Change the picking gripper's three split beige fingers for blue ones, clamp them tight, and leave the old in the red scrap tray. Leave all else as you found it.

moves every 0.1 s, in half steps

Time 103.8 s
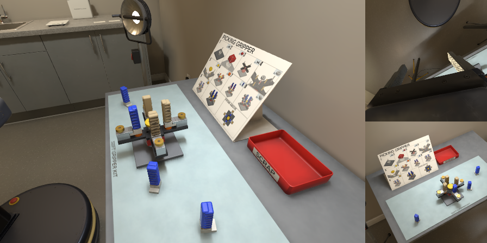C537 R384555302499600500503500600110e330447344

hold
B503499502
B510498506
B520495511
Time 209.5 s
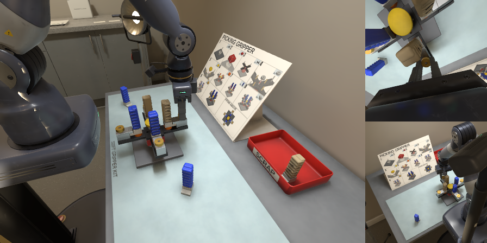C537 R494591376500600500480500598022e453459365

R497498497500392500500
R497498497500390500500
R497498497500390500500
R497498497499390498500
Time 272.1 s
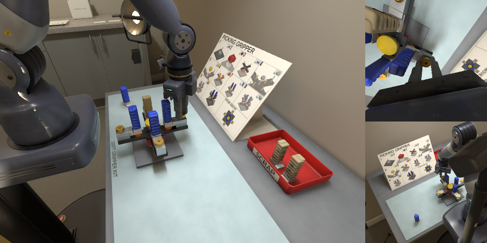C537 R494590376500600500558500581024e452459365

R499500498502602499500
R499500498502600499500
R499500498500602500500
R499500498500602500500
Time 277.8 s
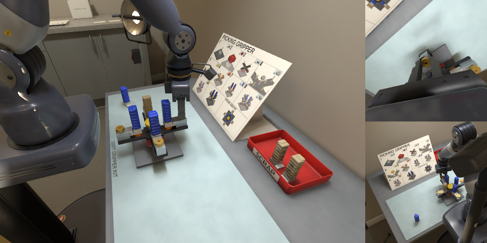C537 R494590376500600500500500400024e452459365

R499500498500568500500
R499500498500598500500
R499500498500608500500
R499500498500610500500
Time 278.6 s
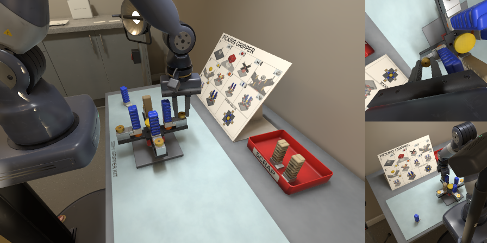C537 R494590376500600500400500499024e452459365

R499500498500608500500
R499500498500608500500
R499500498500610500500
R499500498500608500500
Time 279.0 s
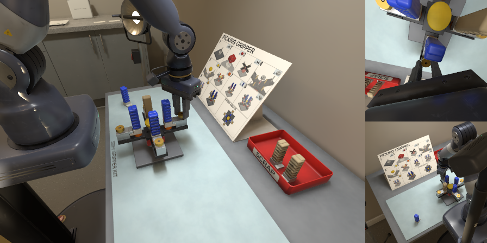C537 R494590376500600500431500572024e452459365

R499500498502608499500
R499500498502608499500
R499500498501610502500
R499500498503610501500
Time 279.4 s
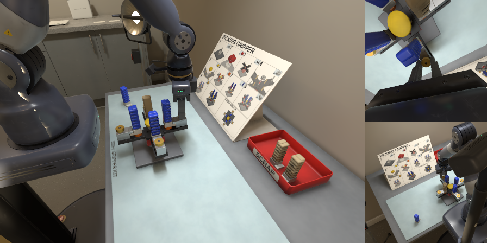C537 R494590376500600500495500600024e452459365

R499500498502610499500
R499500498502608499500
R499500498502610499500
R499500498502610499500
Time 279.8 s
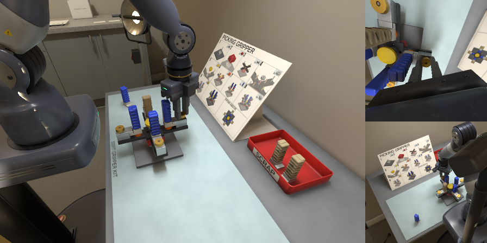C537 R494590376500600500577500564024e452459365

R499498498502608499500
R499498498502610499500
R499498498500610500500
R499500498500610500500
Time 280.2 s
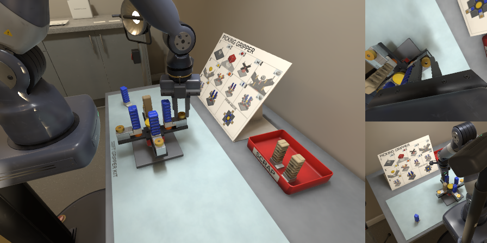C537 R494590376500600500600500497023e452459365

R499500498500608500500
R499500498500610500500
R499498498502608499500
R499498498502584499500
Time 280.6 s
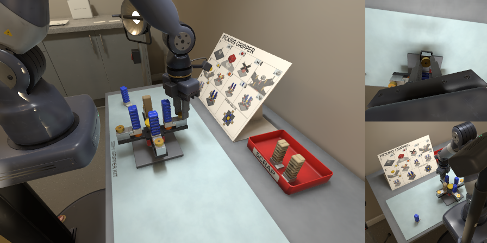C537 R494590376500600500560500420023e452459365

R499498498500542500500
hold
hold
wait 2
R499498498500500500510
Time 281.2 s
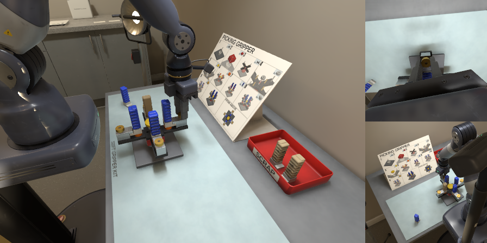C537 R494590376500600500551500414023e452459365

hold
hold
hold
R498500501500476500500
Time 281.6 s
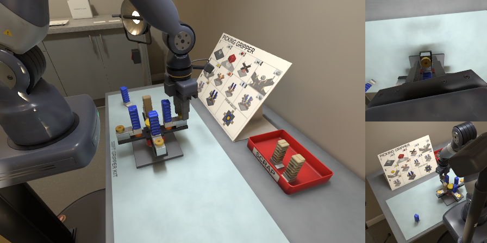C537 R494590376500600500553500415033e452459365

R498500501500432500500
R499500498500402500500
R499500498500392500500
R499500498500390500500
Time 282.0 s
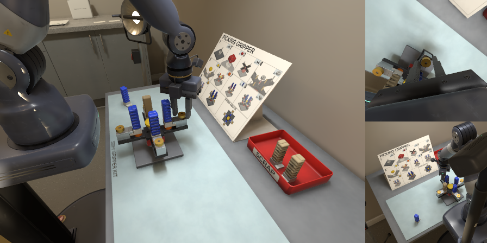C537 R494590376500600500596500471033e452459365

R500498500500390500500
R500498500500390500500
R499498498499390498500
R497500499499390498500
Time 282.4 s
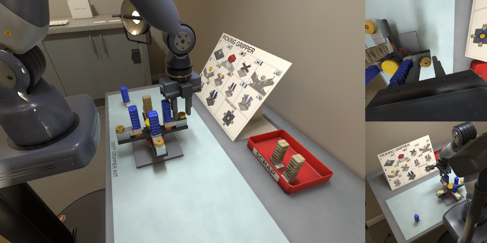C537 R494590376500600500586500552033e452459364

R497500499500392500500
R499500498498392501500
R499498498500392500500
R500498500500392500500
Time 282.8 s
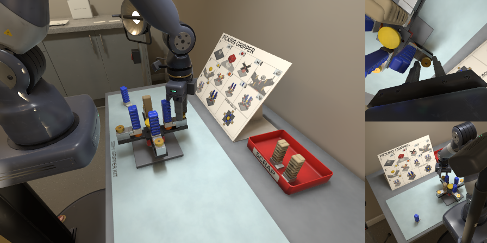C537 R494590376500600500521500598033e452459365

R499500498500390500500
R499500498499392498500
R499498498499392498500
R498498501500392500500
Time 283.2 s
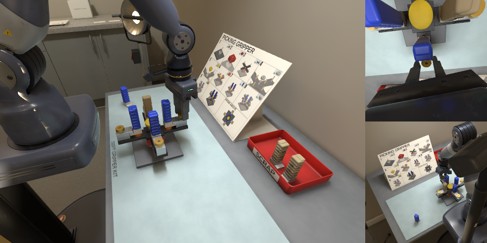C537 R494590376500600500442500582033e452459364

R500500500498392501500
R499500498497392499500
R499500498500390500500
R497498499500390500500
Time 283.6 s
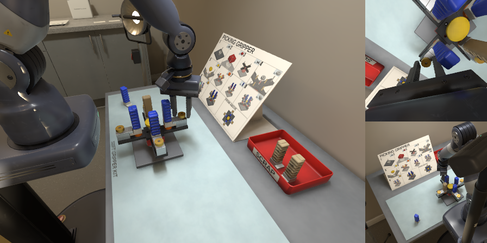C537 R494590376500600500401500513033e452459365

R499498498500392500500
R500498500500392500500
R500500500500392500500
R499500498499390498500
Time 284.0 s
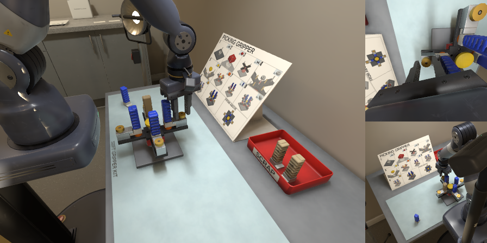C537 R494590376500600500423500437033e452459365

R499500498499390498500
R497498499500392500500
R498498501500392500500
R499500498500416500500
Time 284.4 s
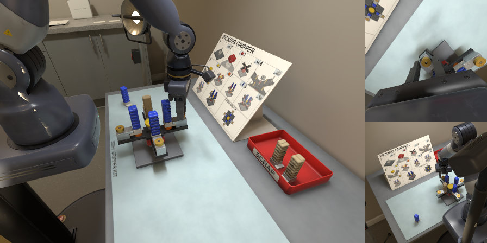C537 R494590376500600500491500400033e452459365

R499500498500458500500
hold
hold
R500500500500502500467
hold
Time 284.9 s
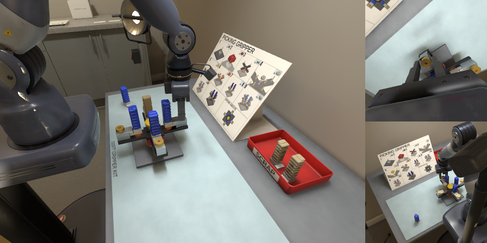C537 R494590376500600500502500400033e452459365

R499498498
hold
hold
hold
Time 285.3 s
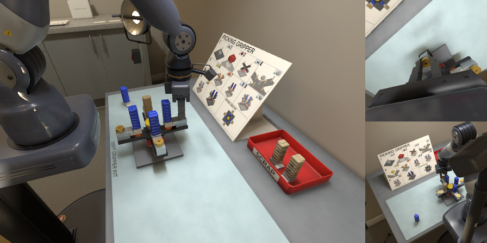C537 R494590376500600500501500400022e452459365

R499498498500524500500
R499498498500568500500
R499498498502598499500
R499498498502606499500
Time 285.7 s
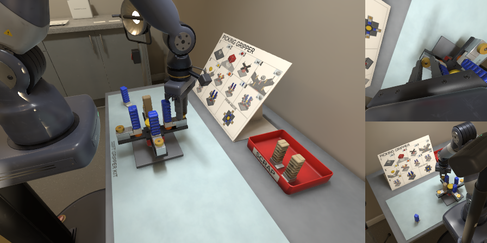C537 R494590376500600500449500414022e452459365

R499498498500608500500
R498498501500608500500
R498498501500610500500
R500498500502610499500
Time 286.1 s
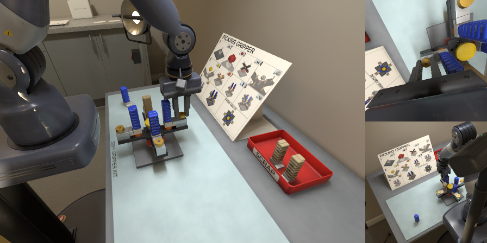C537 R494590376500600500403500477022e452459365

R499498498502610499500
R500498500502610499500
R500498500502610499500
R500498500502608499500
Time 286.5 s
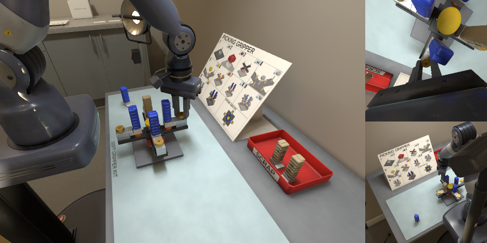C537 R494590376500600500418500557022e452459365

R500498500502608499500
R500498500502608499500
R500498500502608499500
R500498500502610499500
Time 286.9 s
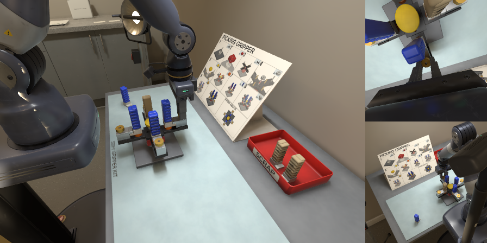C537 R494590376500600499475500597022e452459365

R500498500502608499500
R500498500502610499500
R499498498502610499500
R499498498502608499500
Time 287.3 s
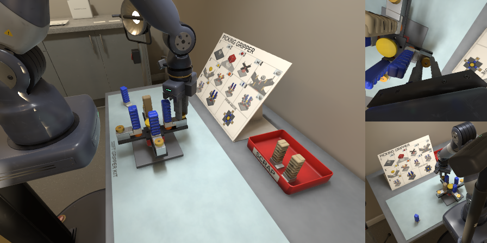C537 R494590376500600499562501578022e452459365

R499498498502610499500
R499498498502608499500
R499498498502610499500
R499498498502610499500
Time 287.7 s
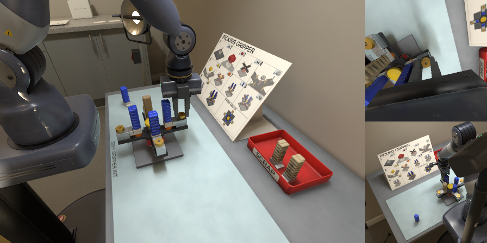C537 R494590376500600500600500507022e452459365

R499498498502610499500
R499498498502608499500
R499498498500610500500
R499498498500610500500
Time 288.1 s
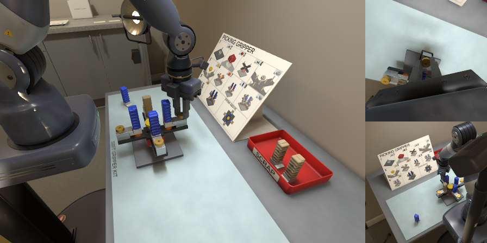C537 R494590376500600500573500432022e452459365

R499498498500586500500
R499498498500540500500
hold
hold
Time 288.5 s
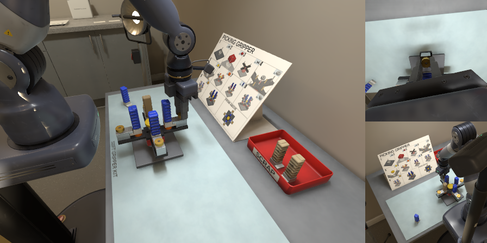C537 R494590376500600500551500414022e452459365

R499498498500500500511
hold
hold
hold
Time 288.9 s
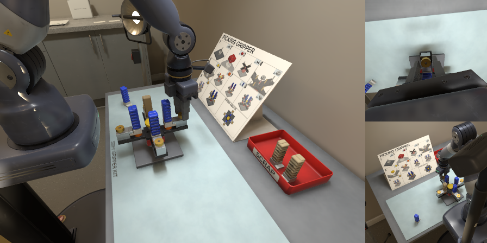C537 R494590376500600500551500414033e452459365

R498500501500492500500
R498500501500454500500
R499500498500412500500
R499498498500394500500
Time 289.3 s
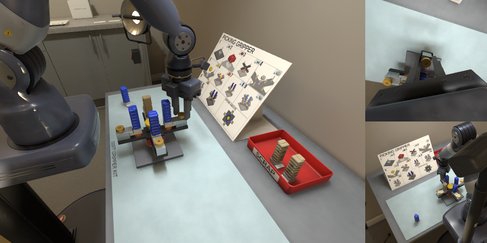C537 R494590376500600500577500436033e452459365

R499498498500390500500
R499498498499392498500
R499500498499392498500
R498500501500390500500
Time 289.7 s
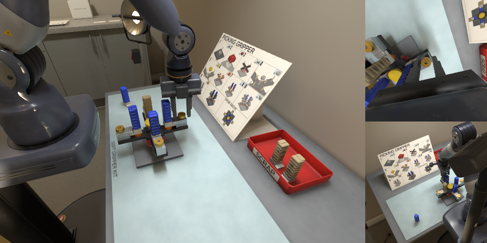C537 R494590376500600500597500523033e452459365

R498500501500390500500
R499498498500392500500
R499498498500392500500
R499500498500390500500
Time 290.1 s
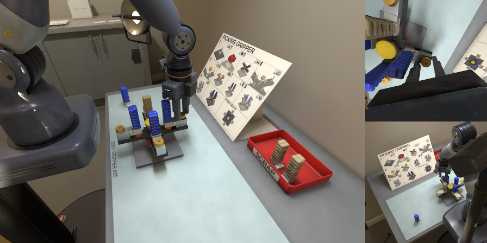C537 R494590376500600500550500587033e452459365

R499500498499392498500
R499498498499390498500
R498498501498390501500
R500500500498392501500
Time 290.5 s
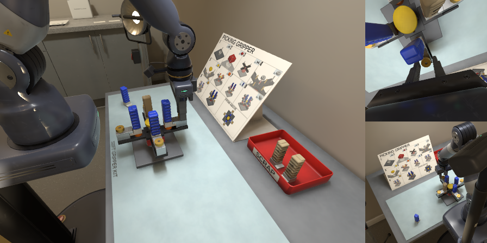C537 R494590376500600500470500595033e452459365

R499500498500392500500
R499498498500392500500
R499498498499392498500
R500500500499390498500
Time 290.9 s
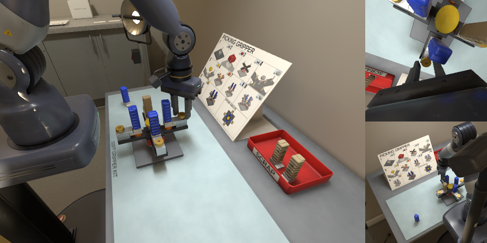C537 R494590376500600500415500552033e452459365

R497500499500392500500
R499500498500392500500
R499498498500392500500
R500498500499392498500
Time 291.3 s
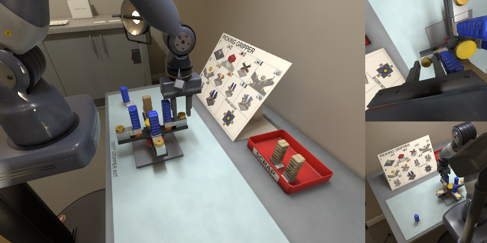C537 R494590376500600500407500463033e452459364

R500498500499392498500
R497500499500392500500
R499500498500390500500
R499500498499390498500
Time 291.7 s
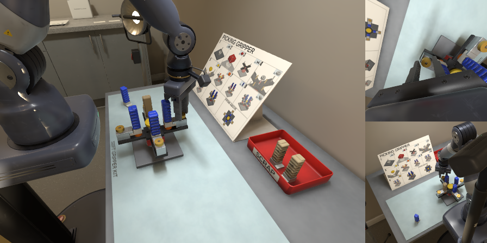C537 R494590376500600500455500411033e452459365

R499498498499400498500
R497498499500438500500
R500500500500478500500
R500500500
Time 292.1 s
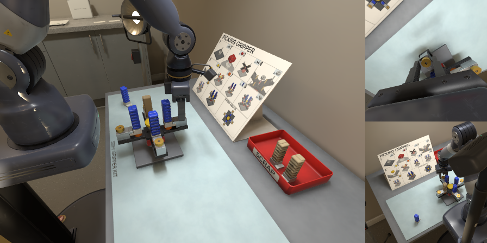C537 R494590376500600500502500400033e452459365

R499498498500500500467
hold
hold
hold
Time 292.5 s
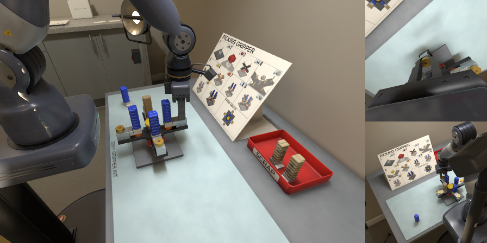C537 R494590376500600500502500400024e452459365

R499500498500508500500
R499500498500546500500
R499500498500588500500
R499500498500606500500
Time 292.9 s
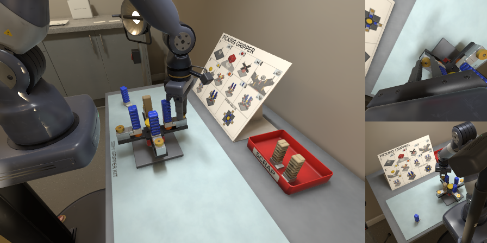C537 R494590376500600500459500409024e452459365

R497500499500608500500
R498500501500608500500
R500500500503608501500
R499500498503608501500
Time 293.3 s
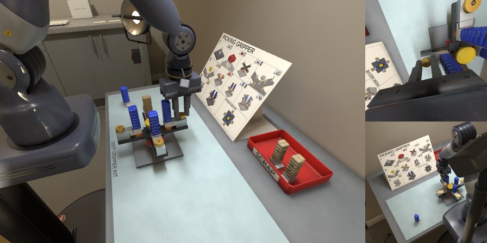C537 R494590376500600500405500467024e452459365

R499500498500608500500
R500500500500610500500
R500500500500610500500
R500500500502610499500
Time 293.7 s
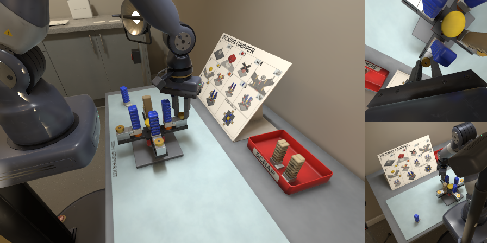C537 R494590376500600500407500538024e452459365

R500500500502610499500
R500500500502608499500
R500500500500610500500
R500500500502608499500
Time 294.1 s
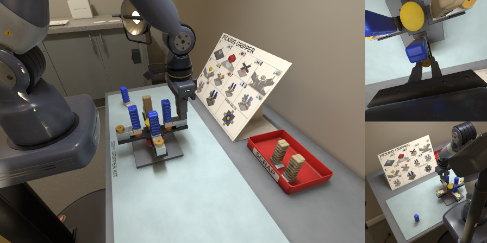C537 R494590376500600499475501597024e452459365

R500500500502608499500
R499500498503610501500
R499500498503610501500
R499500498502608499500
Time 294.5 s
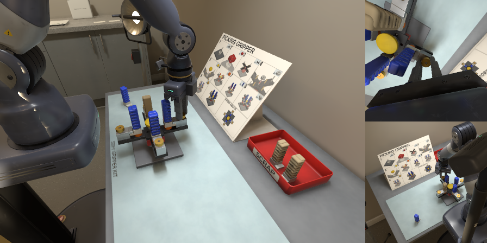C537 R494590376500600500545500589024e452459365

R500500500502610499500
R500500500502608499500
R499500498502608499500
R499500498502608499500
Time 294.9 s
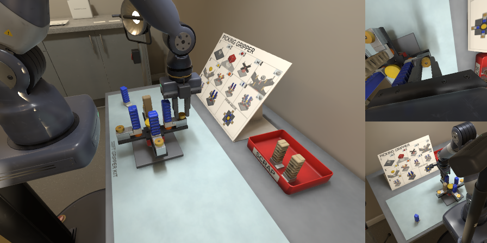C537 R494590376500600500598500518024e452459365

R499500498502610499500
R499500498500608500500
R499500498500608500500
R499500498500610500500
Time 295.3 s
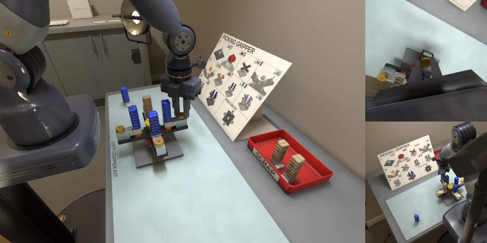C537 R494590376500600500580500440024e452459365

R499500498500602500500
R499500498500562500500
R499500498500522500500
hold
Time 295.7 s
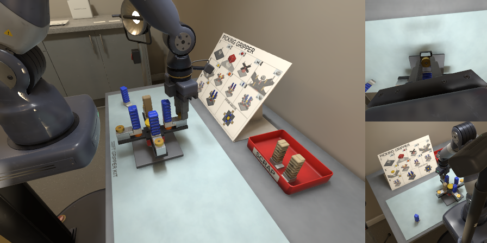C537 R494591376500600500551500414024e452459365

hold
R499500498500500500510
hold
hold
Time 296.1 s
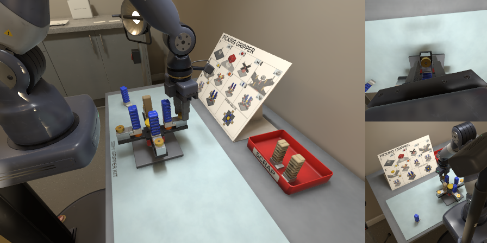C537 R494591376500600500551500414034e452459365

hold
R498498501500492500500
R498498501500454500500
R499500498500414500500
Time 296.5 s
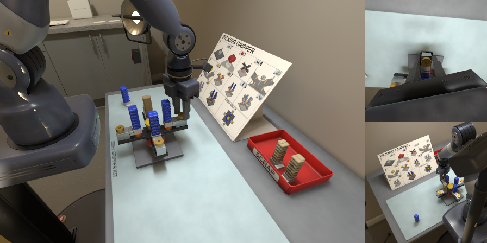C537 R494591376500600500570500429034e452459365

R499500498500396500500
R499500498500392500500
R500498500500392500500
R499498498500390500500
